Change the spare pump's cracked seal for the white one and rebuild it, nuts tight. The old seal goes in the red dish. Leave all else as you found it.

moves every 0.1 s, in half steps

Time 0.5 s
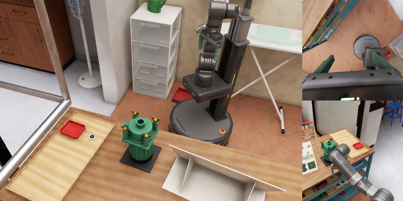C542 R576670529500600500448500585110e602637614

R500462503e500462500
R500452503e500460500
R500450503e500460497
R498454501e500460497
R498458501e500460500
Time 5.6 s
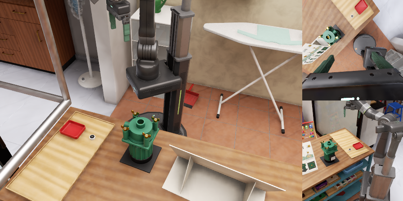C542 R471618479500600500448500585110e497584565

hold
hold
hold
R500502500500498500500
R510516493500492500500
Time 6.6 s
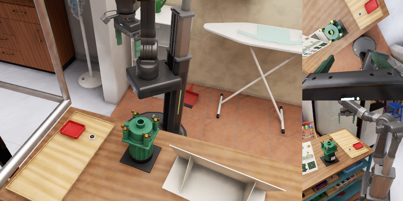C542 R481634470500600501433500574110e498585560

R546576458497480500500
R546576458497480500500
R546576458499480498500
R545576456500480500500
R545576456500480500500
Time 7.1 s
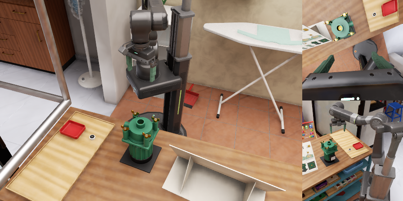C542 R494656458500600500420500560110e501587549

R544574459499480498500
R542570463499478498500
R537562467497480500500
R528548474497480500500
R518530484500482500500
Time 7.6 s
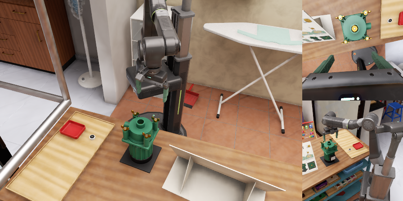C542 R504673448500600500410500545110e505591537

R508512494500488500500
R502502499
hold
hold
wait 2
R497498502
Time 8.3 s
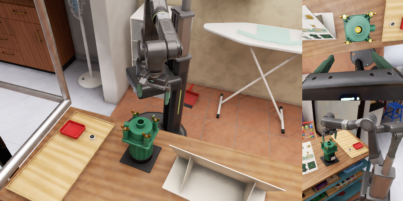C542 R506676446500600500407500538110e506591535

hold
R498498504
hold
hold
hold
R501522502500500500460
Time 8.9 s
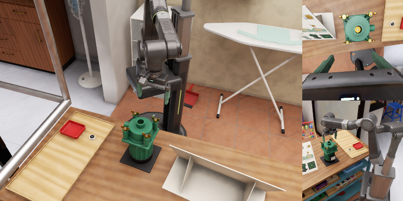C542 R506676446500600500407500538110e506591536

R506546501500500500460
R508566501500500500460
R508572501500500500460
R504560502500500500460
R501540502499500498460
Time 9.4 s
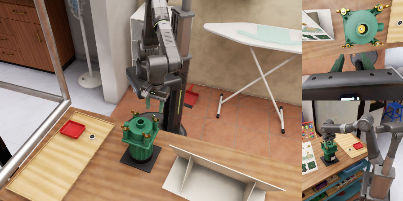C542 R508692446500600500407500538039e507594530

R500520503499500498461
hold
hold
R498514501
R496526501
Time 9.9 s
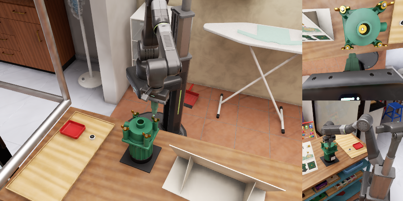C542 R508696446500600500407500538000e507594528

R480520490
R468506477
R475500464
R492498456
R513500458
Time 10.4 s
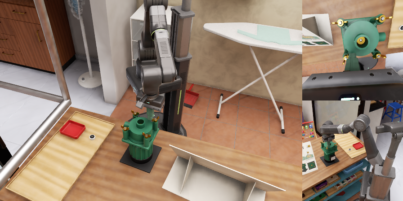C542 R503699439501600500407500538000e506598521

R530498467
R542498486
R546498505
R540498527
R526498541
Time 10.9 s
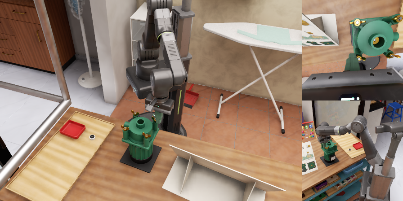C542 R513699436500600500407500538000e511599520

R506498548
R486498548
R467498535
R454498519
R453498498
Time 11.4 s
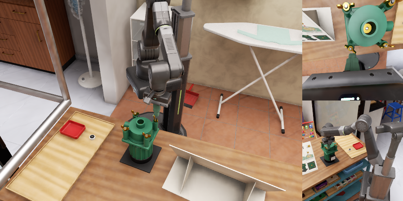C542 R509699446501600500407501538000e508595527

R459500479
R474500462
R491498454
R511498459
R532498469
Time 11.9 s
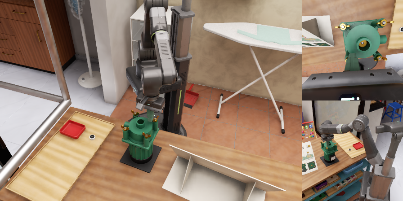C542 R504699436501600500407500538000e507599520

R545498486
R548498504
R539498525
R524498542
R505498549
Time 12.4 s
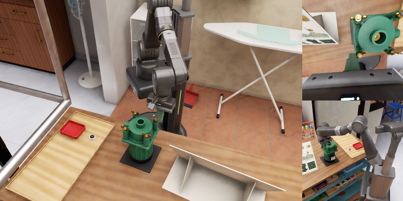C542 R514699439500600500407500538000e511598522

R486498548
R468498534
R455498517
R450498497
R456500478
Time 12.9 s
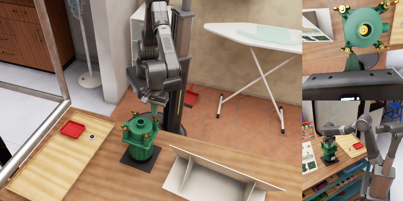C542 R506698445501600500407501538000e507595527

R474500462
R492498453
R513498458
R532498469
R543498487
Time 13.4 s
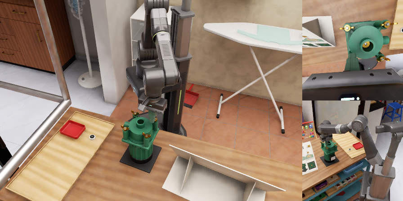C542 R506698435500600501407500538000e508600518

R546498505
R538498527
R524498542
R505498549
R486498548
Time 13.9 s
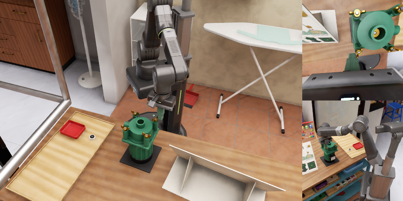C542 R514698441500600500407500538000e510597524

R468498534
R456500518
R452498496
R458498477
R474500462
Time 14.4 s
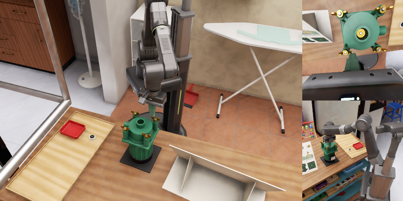C542 R505698444501600500407501538000e506596525

R493500455
R513498458
R532498469
R543498487
R548498507
